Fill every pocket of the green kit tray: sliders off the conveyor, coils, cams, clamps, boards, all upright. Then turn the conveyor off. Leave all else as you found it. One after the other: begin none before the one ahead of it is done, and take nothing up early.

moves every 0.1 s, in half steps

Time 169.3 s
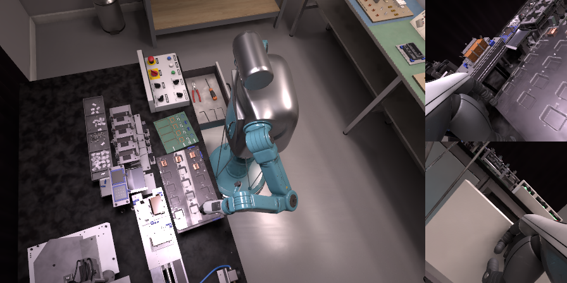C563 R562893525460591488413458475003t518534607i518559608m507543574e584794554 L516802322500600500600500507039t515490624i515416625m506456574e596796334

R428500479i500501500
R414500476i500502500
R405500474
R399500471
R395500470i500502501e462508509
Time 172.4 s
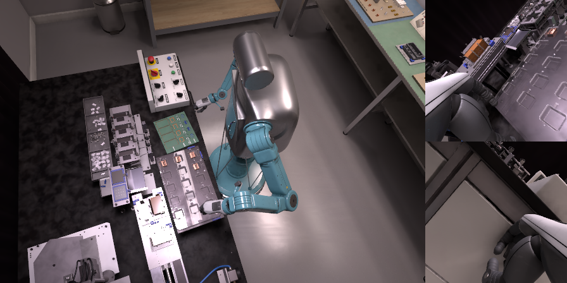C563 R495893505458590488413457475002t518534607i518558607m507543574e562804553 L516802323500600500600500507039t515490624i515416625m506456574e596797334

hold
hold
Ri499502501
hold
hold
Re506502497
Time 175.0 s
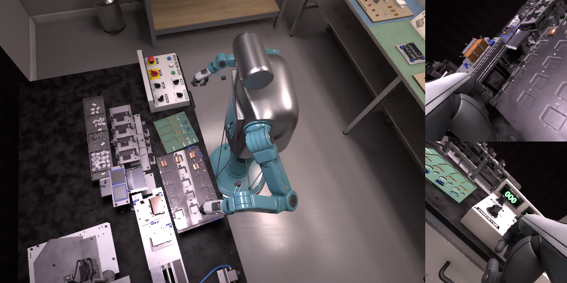C563 R498848525481598494406480472005t518533607i518562607m507543574e599797539 L516803322500600500600500508039t515490624i515416625m506456574e596797334

R465402519510500464500
R452408507510498464500
R431424488508496468500
R415442473508496473500e318454586
R415460468506498480500e337448557
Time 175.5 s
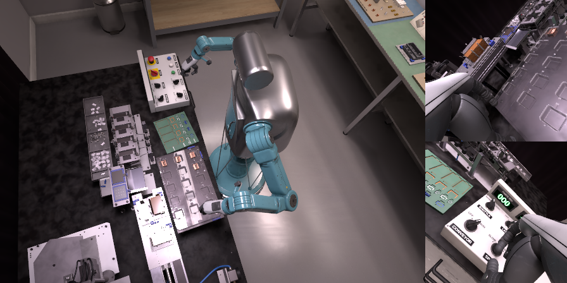C563 R483824525513599504406514470005t518533607i518562607m507543574e561792563 L516802322500600500600500508039t515490624i515416625m506456574e596796334

R422474466505498487500e366466521
R437484468503496492500
R450490473502496496500
R469494482499498499500
hold
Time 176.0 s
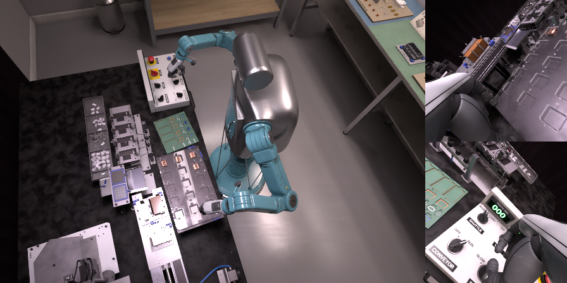C563 R469819518521597507408522469005t518533607i518562607m507543574e536789563 L516803322500600500600500507039t515490624i515416625m506456574e596797334

hold
hold
hold
B500500503
B500500510
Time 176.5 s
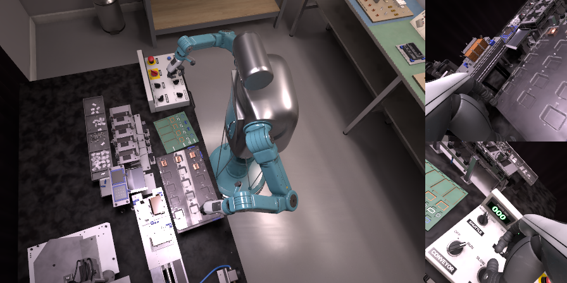C563 R468819517521598507408522468005t518533607i518562607m507543574e536789563 L517802322500600500600500508039t515490624i515416625m506456574e597797334

B500500519
B500499527
B500499535
B501499543
B501499550
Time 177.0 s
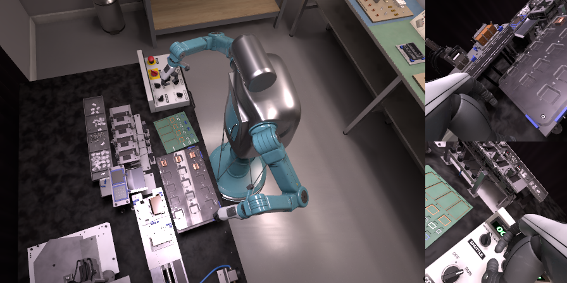C563 R459819503520598510413522456005t518533607i518562607m507543574e522789558 L533802316500600500598500521039t515490624i515416625m506456574e609797338

B501499556
B501499561
B501499566
B500499571
B500498575
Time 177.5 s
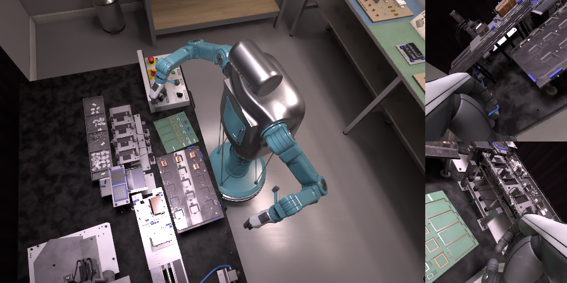C563 R448819476517598514425522437005t518533607i518562607m507543574e495789542 L562803310500600500590500543039t515490624i515416625m506456574e633797350

B501498577
B501498579
B501499580
B501499580
B501498579
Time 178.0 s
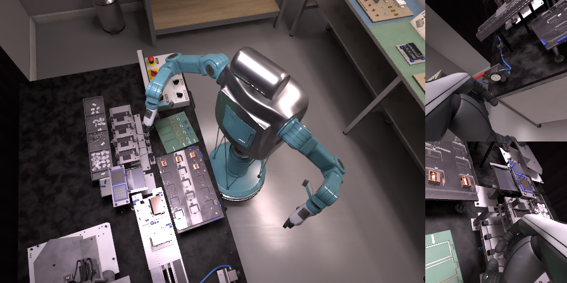C563 R444819433511598519450522416005t518533607i518562607m507543574e468789514 L607803315499600500571500570039t515490624i515416625m506456574e658797373

B501498577
B501499574
B501499571
B501499567
B501499561
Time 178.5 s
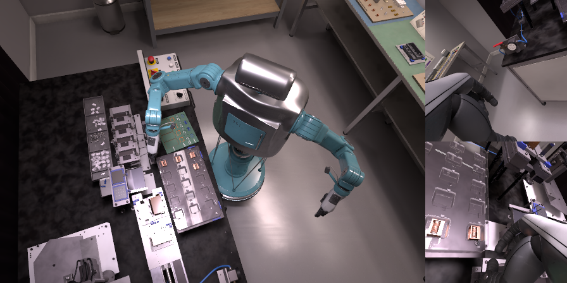C563 R451819398506598521475522406005t518533607i518562607m507543574e451789482 L640802329499600500549500587039t515490624i515416625m506456574e673797400

B501499555
B500499549
B500499542
B500499534
B500499526
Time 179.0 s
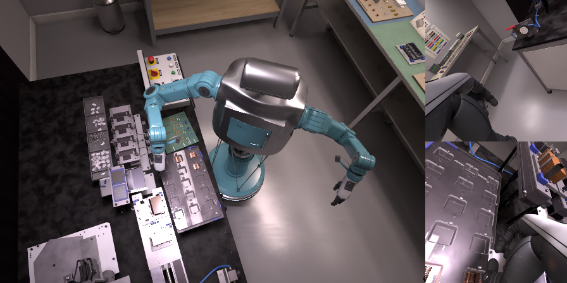C563 R459819378502598522491522403005t518533607i518562607m507543574e446789460 L657802342500600500534500594039t515490624i515416625m506456574e679797419

B500499519
B501500510
hold
hold
hold
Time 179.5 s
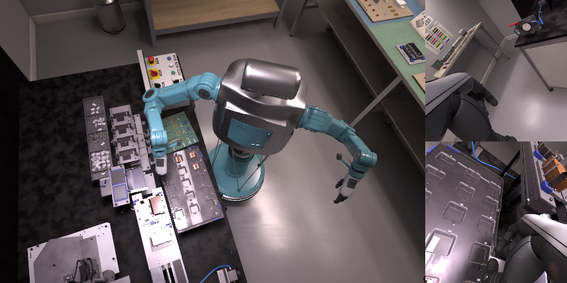C563 R461819375502598522494522403005t518533607i518562607m507543574e445789455 L660803344500600500531500595039t515490624i515416625m506456574e680797423

hold
hold
R493486498499500501500t500497499i500502500
R480470497i500503500
R456464492496498501500t500497500
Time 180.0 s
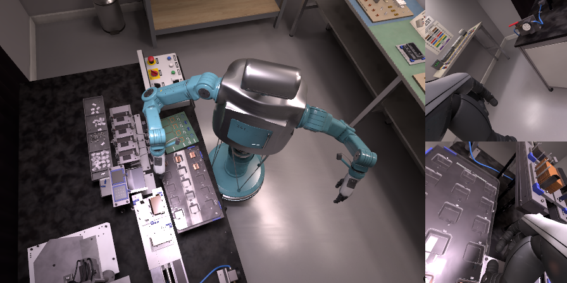C563 R459816375501598521494521402008t518531606i518563607m507543574e444787455 L660802344500600500531500595039t515490624i515416625m506456574e680797423

R433466487494498503500
R414472485493498504500
R402478483493500504500
R397484481491500505500
R397490481491498505500
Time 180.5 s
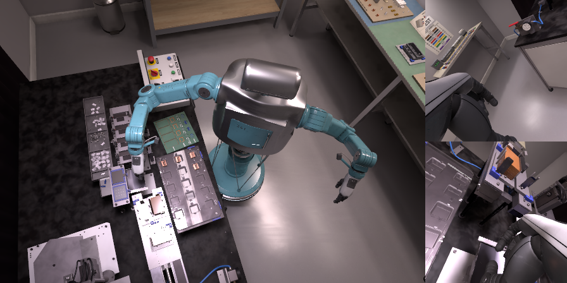C563 R433809370498599514495514401010t518529606i518565608m507543574e441781455 L660802344500600500531500595039t515490624i515416625m506456574e680797423

R397494481491498505500
R396498480491500505500
R396500480493500507500
R396504480493498507500
R397506481491498505500
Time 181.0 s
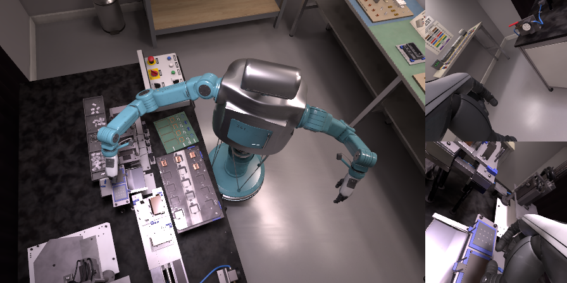C563 R405809364494600507496506400010t518529606i518565608m507543574e439779446 L660803344500600500531500595039t515490624i515416625m506456574e680797423

R397510481491500505500
R404512480493500507500
R417516482494500505500
R438518487496500504500
R459520492
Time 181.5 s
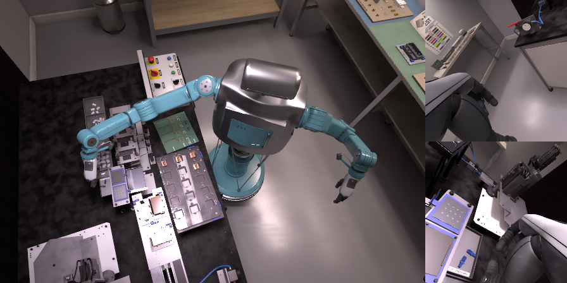C563 R384813360491600501496500400010t518529606i518565608m507543574e440773430 L660803344500600500531500595039t515490624i515416625m506456574e680797423

R479512495498500504500
hold
R500502500
hold
R501500499t499497500i499503500
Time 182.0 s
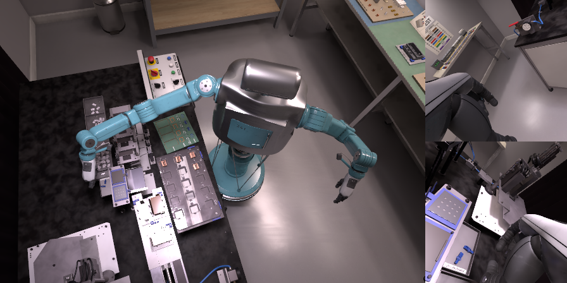C563 R382814360490599500496500400010t518529606i518565608m507543574e440772428 L660802344500600500531500595039t515490624i515416625m506456574e680797423

R504500493499498501500t499491500i499508500
R509502486497496500500t497487501i498513500
R510506482496496501500t498485508i498516509
R512506481496496501500t498487510i498513510
R512506481496494501500
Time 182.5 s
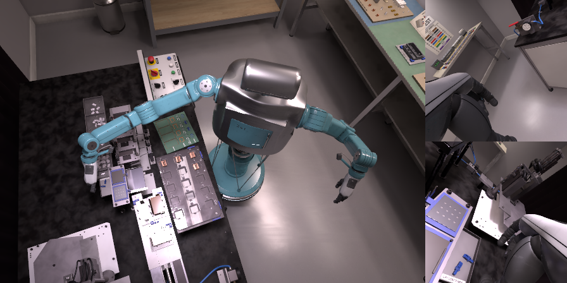C563 R384815356489599497499497400038t515511615i515585617m507543574e441774427 L660802344500600500531500595039t515490624i515416625m506456574e680797423

R510508482494494503500t498496504
R510510482494494503500
R512512483494494503500t501500500
R510514485493494501500
R507516488493494501500
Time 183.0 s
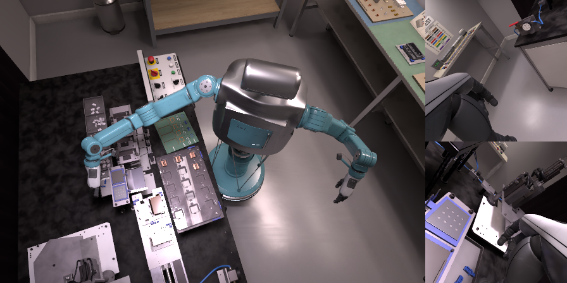C563 R387817351487599492504492400041t515509617i515586618m507543574e442776426 L660803344500600500531500595039t515490624i515416625m506456574e680797423

R507518490491494503500
R506520492491492503500
R503518494493492501500
R501516499496494501500
hold
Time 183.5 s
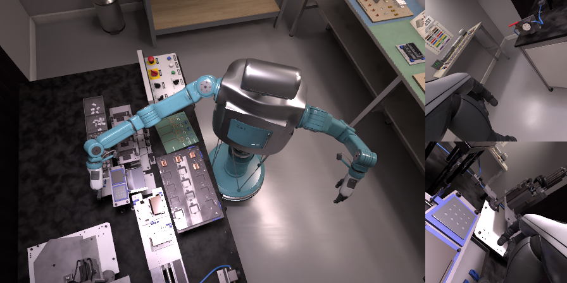C563 R388822349486598484511486402041t515509617i515586618m507543574e443779426 L660803344500600500531500595039t515490624i515416625m506456574e680797423

hold
hold
hold
R499506499
R499512499
R499514499
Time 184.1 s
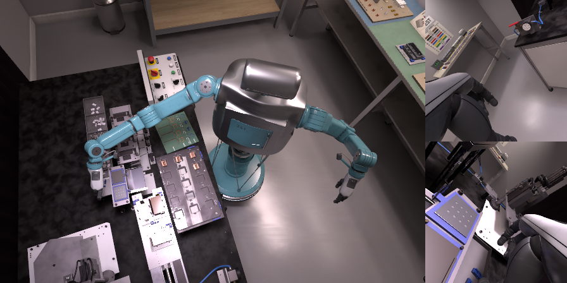C563 R388824349486598484511486402041t515509617i515586618m507543574e443779425 L660802344500600500531500595039t515490624i515416625m506456574e680797423

R500512500
R501508499
R501506499
R502504496
R503502494
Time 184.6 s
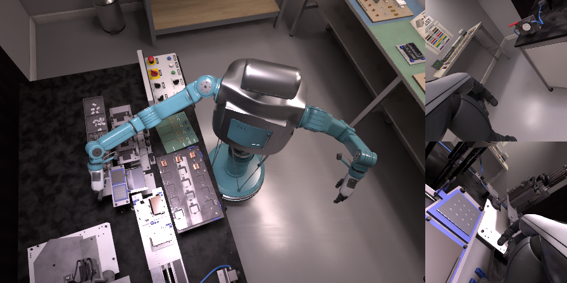C563 R388826348486598484511486402041t515508617i515586618m507543574e444779424 L660802344500600500531500595039t515490624i515416625m506456574e680797423

R503502492
R505500490
R506500489
R503500489
R502500490
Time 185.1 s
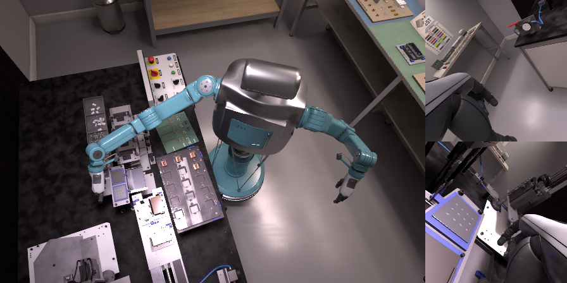C563 R389826346486598484511486402041t515508617i515586618m507543574e445779422 L660803344500600500531500595039t515490624i515416625m506456574e680797423

R503500492
hold
R500500500
R500496503
R500488503t500502497i500497496
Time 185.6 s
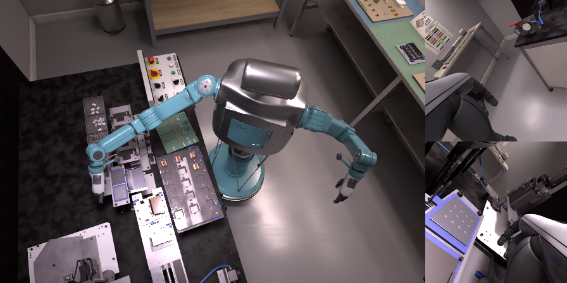C563 R390825345486598484511486402041t515508617i515586618m507543574e445779422 L660803344500600500531500595039t515490624i515416625m506456574e680797423

R499480501t500503500i501496500
R499476501500502500500t500509499i501491499m500500498
R497474503504508499500t501504493i501496493m500501501
R494474508510514496500t501508491i501493491
R491476514511516498500t501507492i501494493
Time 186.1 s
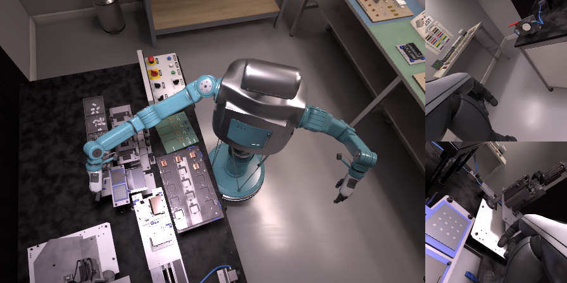C563 R389819347487599490504490401027t516518608i516575609m507544574e443778423 L660802344500600500531500595039t515490624i515416625m506456574e680797423

R491484520510516496500t501508497i501492498
R488488522509514497500t501510499i501489500
R487490524509510497500t501508500i501490500
R489494524507510496500t501506500i501495500
R489494524506508497500t501505500i500497500
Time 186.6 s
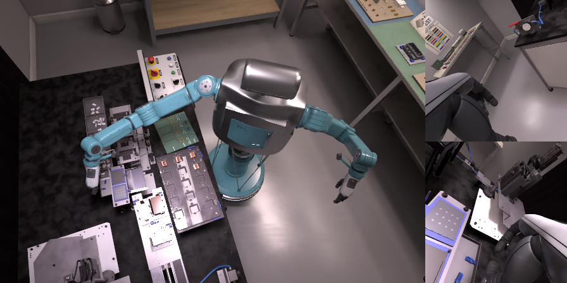C563 R386816353489599499492498400009t517530607i518563608m507544575e442776426 L660803344500600500531500595039t515490624i515416625m506456574e680797423

R491496520504506499500t500500498i501494497m500500498
R492498515501504499500t500496500i500499500m499500500
R496500507501504499500t500501500
Rt501505499i501496499m500500499
R500500500t500501500i500501500m500499500
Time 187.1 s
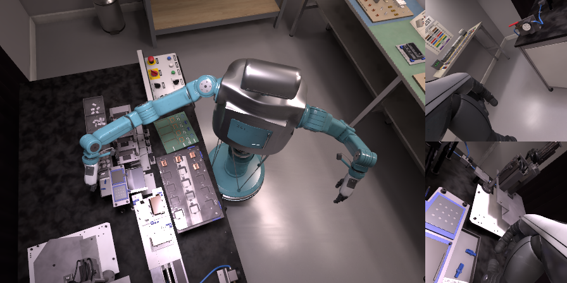C563 R384815356489599501489500401004t518533606i519559607m506544573e441775428 L660803344500600500531500595039t515490624i515416625m506456574e680797423

Rt500502499i500499499
Rt500500501i499503501m500500501
hold
R504506496499500499500i500500501
R513518491497502494500t500502499i500497499m500500499
R520532486493504490500t500501500i500499500m499500500
R525542485491506487500m500500501
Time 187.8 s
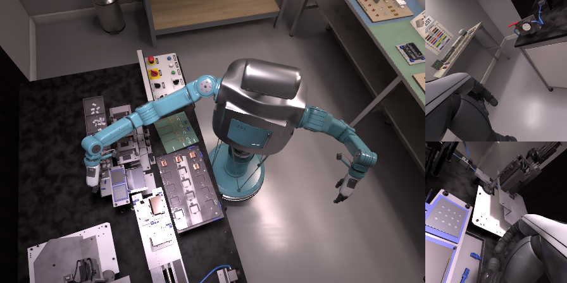C563 R387819354493600498488498401003t518534606i518559607m506543574e442777427 L660803344500600500531500595039t515490624i515416625m506456574e680797423

R519544488492504488500m500500501
R510536493496502493500
R504528496
R501520499
R500514500
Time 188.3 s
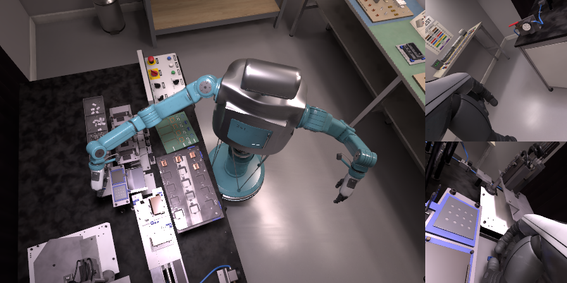C563 R390828352499600495485495401003t518534606i518560608m506543574e444781426 L660802344500600500531500595039t515490624i515416625m506456574e680797423

R500510500
hold
R500502500
Rt500502500i500498500
Rt500504500i501495500
Rt500504500
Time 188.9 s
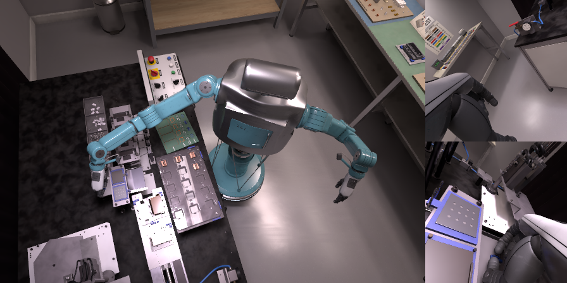C563 R390829352499600495485495401002t518535606i518559608m506543574e444781426 L660803344500600500531500595039t515490624i515416625m506456574e680797423

Ri501495500
Rt500502500i500495500
Rt500497500i500499500
Rt500500498i500498498m500500499
Rt500502497i500497497m500500497
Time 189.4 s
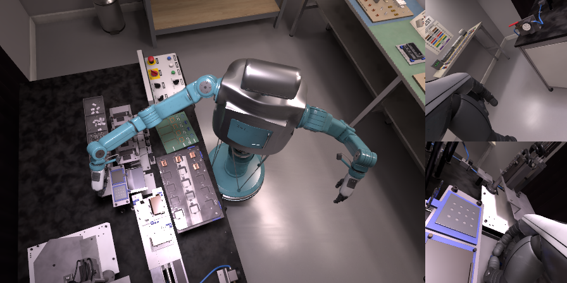C563 R390829352499600495485495401000t518536606i519554608m506543574e444781426 L660803344500600500531500595039t515490624i515416625m506456574e680797423

Rt500502498i500498498
Rt500504499i500497499m500500497
Ri501496499m500500497
Rt501505498i501496498m500500497
Ri501495497m500500497
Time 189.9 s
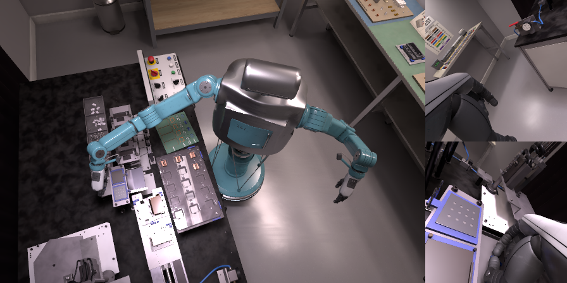C563 R390829352499600495485495401000t518537606i519554608m506544569e444781426 L660802344500600500531500595039t515490624i515416625m506456574e680797423

Rt501506497i501494497m500500497
Rm500500497
Rm500500497
hold
Rm500501498
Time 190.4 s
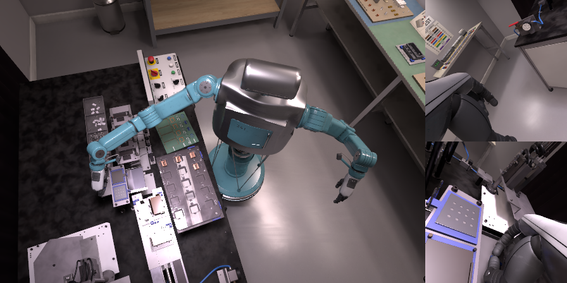C563 R390829352499600495485495401000t518537606i519554608m506544565e444781426 L660803344500600500531500595039t515490624i515416625m506456574e680797423

R500496500
R500492500
R500484500
R500478500
R500470500
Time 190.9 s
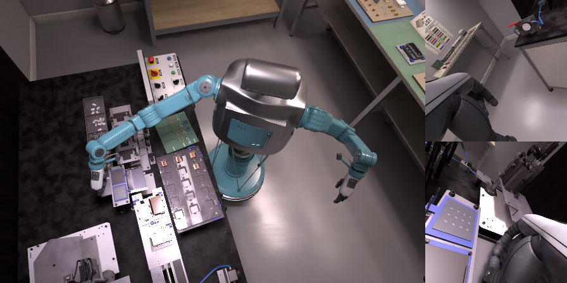C563 R390826352499600495485495401000t518537606i519554608m506545564e444781427 L660802344500600500531500595039t515490624i515416625m506456574e680797423

R500460500
R506450503500492500500
R517444506499480499500
R538442514499472499500
R559446522500466500500
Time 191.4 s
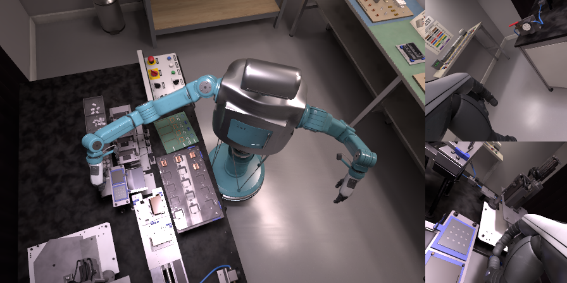C563 R396811354500600494501494400000t518537606i519554608m506545564e441778430 L660803344500600500531500595039t515490624i515416625m506456574e680797423

R577460529501464499500
R585474532501462499500
R588488535500462497500
R588496538500462497500
R588502541500462497500
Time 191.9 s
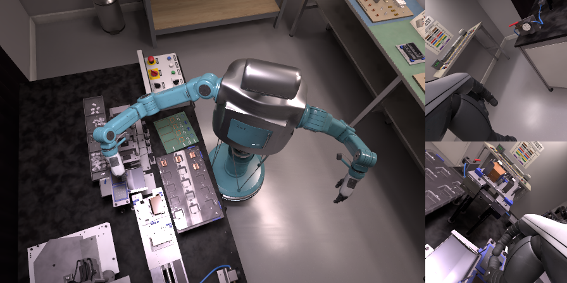C563 R416806363501600495531495405000t518537606i519554608m506545564e441782443 L660803344500600500531500595039t515490624i515416625m506456574e680797423

R588506544500462497500
R585510547501462499500
R583514548501462499500
R580518551500462497500
R579520555500462497500
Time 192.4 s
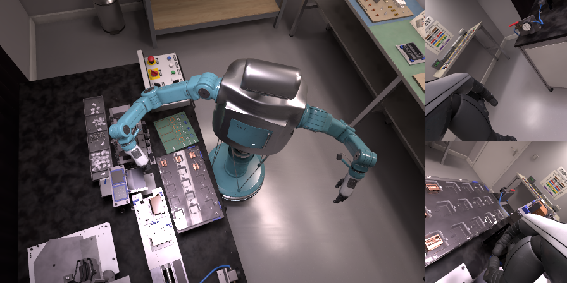C563 R438809375502600495562495421000t518537606i519554608m506545564e443786456 L660803344500600500531500595039t515490624i515416625m506456574e680797423

R576522558500462497500
R575524559501462499500
R570528563501464499500
R567528566501464499500
R564530566501462499500
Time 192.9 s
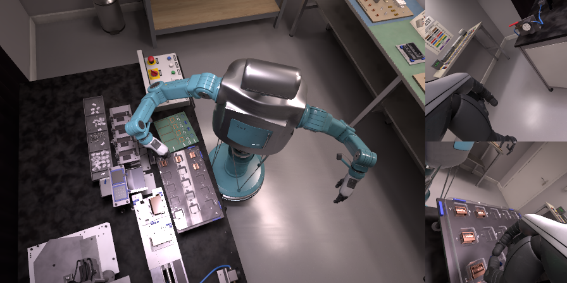C563 R459816393503600497586495449000t518537606i519554608m506545564e449791468 L660802344500600500531500595039t515490624i515416625m506456574e680797423

R562532568501462499500
R557534570501462499500
R556534571501462499500e525504545
R553536571501462499500e515484551
R550538574501464499500e517480553
